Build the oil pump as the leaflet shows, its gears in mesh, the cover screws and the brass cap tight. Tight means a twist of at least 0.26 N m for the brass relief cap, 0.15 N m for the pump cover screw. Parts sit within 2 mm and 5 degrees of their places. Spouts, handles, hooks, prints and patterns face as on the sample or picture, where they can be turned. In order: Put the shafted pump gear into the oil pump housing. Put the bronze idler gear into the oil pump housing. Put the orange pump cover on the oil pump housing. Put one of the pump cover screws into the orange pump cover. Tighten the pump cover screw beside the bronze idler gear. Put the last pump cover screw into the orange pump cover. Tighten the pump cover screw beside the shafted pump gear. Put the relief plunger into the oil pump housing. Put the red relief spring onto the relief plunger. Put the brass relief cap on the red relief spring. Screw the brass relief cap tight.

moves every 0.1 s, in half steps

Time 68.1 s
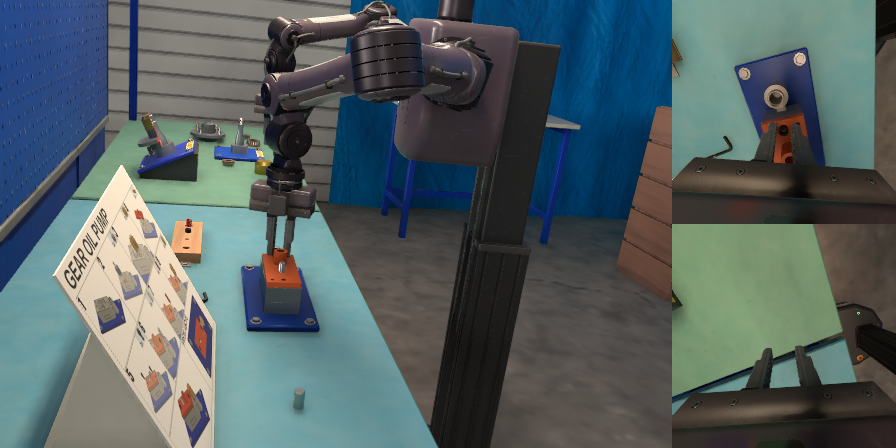C518 R469588687500600500599500486029e533501719 L487607531500600500600500496019e522514472

L501500498500382500500
L501500498500380500500e495500504
L502498501500380500500
L502498501500382500500
L503500499500382500500
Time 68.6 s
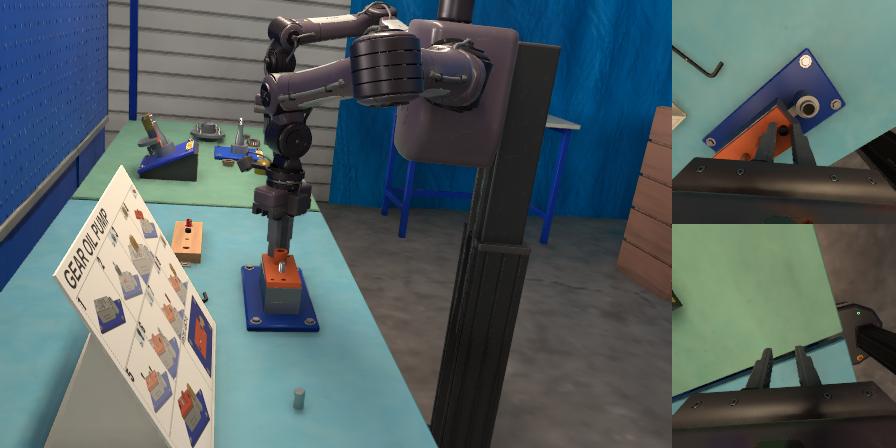C518 R469588687500600500599500486029e533502719 L487608532500600500547500588019e522515472

L501498498502388501481
L503498499502430501500e499498502
L503500499500476500500
hold
hold
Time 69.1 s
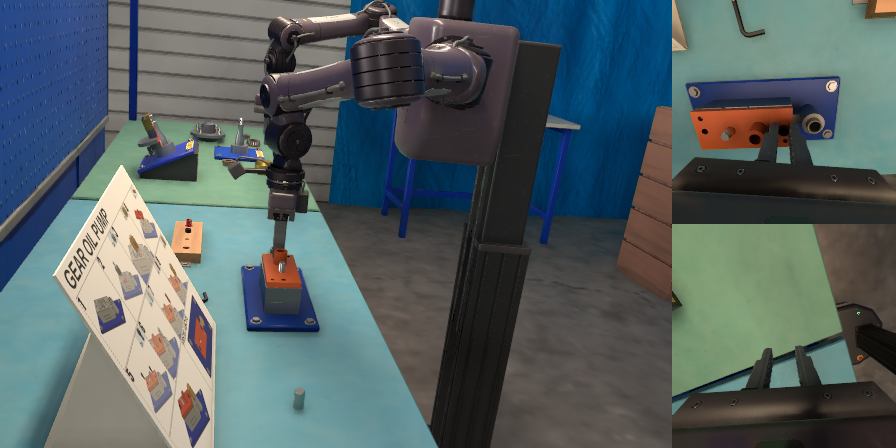C518 R469588687500600500599500486029e533501719 L487608531500600500495500600012e522516472

hold
hold
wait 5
L502500501500550500500
L502500501500600500500
L502500501500616500500e495494504
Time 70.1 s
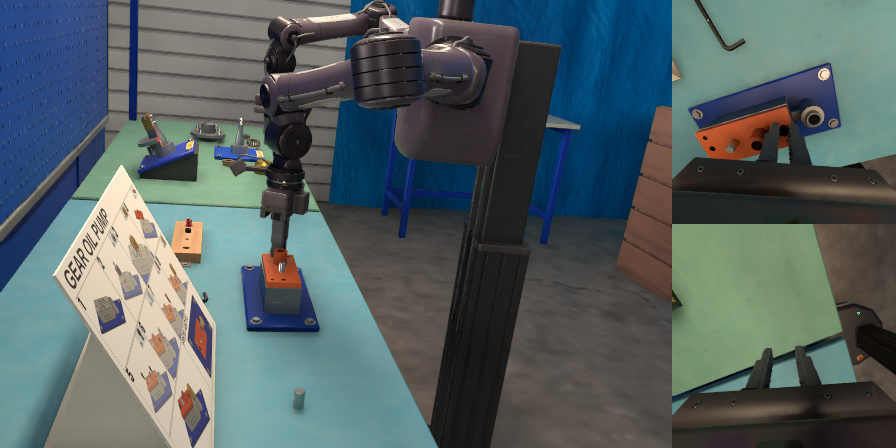C518 R469588687500600500599500486029e533501719 L487608531500600500532500595012e522516472

L502500501500618500500
L502500501500620500500
L502500501500618500500e492490505
L502500501500618500500
L502500501500618500500
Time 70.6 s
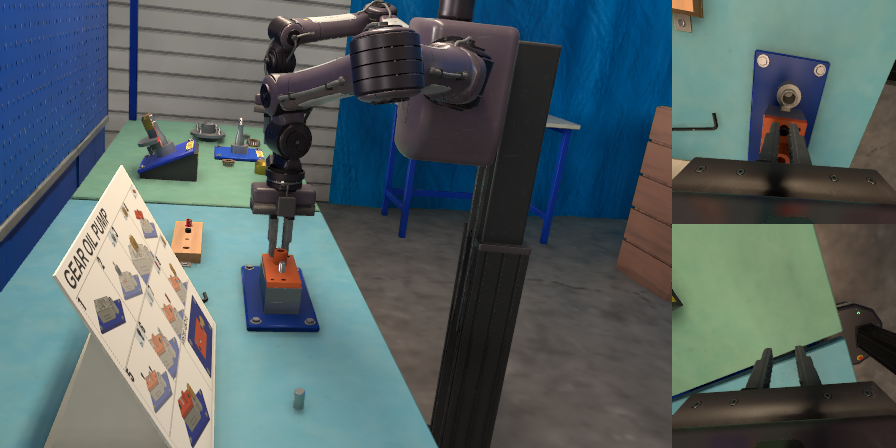C518 R469588687500600500599500486029e533501719 L487608531500600500599500513012e522514472

L502500501500618500500
L502500501500618500500e491488506
L502500501500618500500
L502500501500620500500
L502500501500620500500
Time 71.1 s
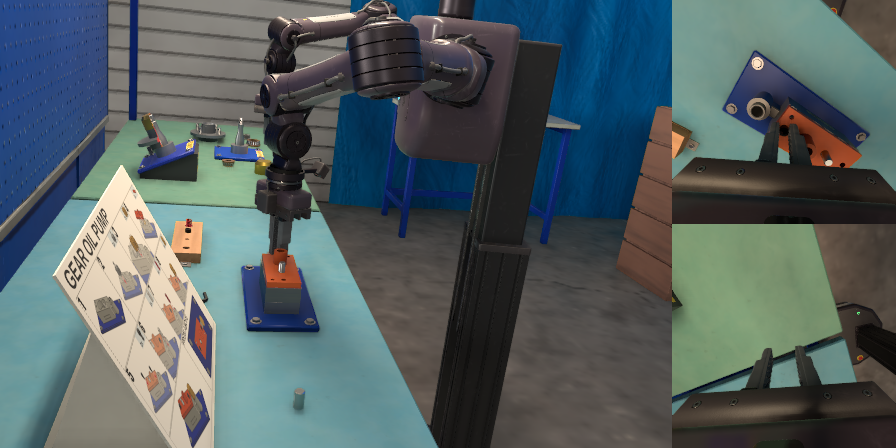C518 R469588687500600500599500486029e533500719 L487608531500600500555500416012e521512472

L502500501500618500500e494490506
L502500501500618500500
L502500501500618500500
L502500501500618500500
L502500501500620500500e491488506
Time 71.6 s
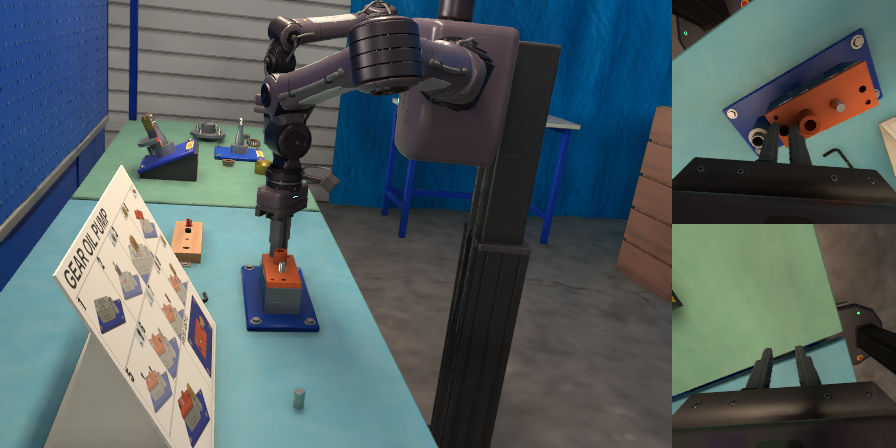C518 R469588687500600500599500486029e533501719 L487608531500600500449500414012e521511473

L502500501500618500500
L502500501500618500500
L502500501500620500500e495490504
L502500501500620500500
L502500501500618500500
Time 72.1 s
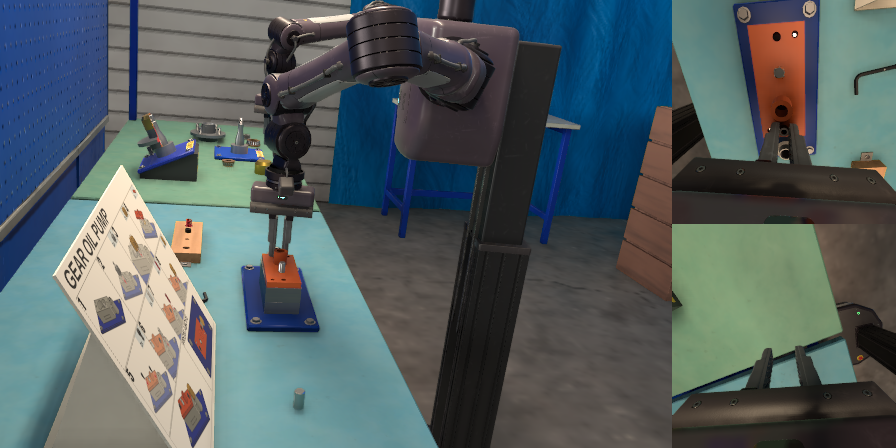C518 R469588687500600500599500486029e533501719 L487608531500600500400500509012e520508474

L502500501500610500510e491488506
L502500501500570500506
hold
hold
L502498501500492500500
